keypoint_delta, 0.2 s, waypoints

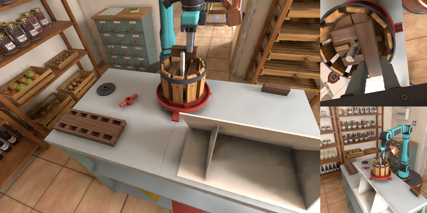R 82 273 531, 0 100 1, 31 -1 95, 26. Camera 508, -8 74 67, 99 10 0

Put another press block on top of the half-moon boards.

R501503499502499504499499495
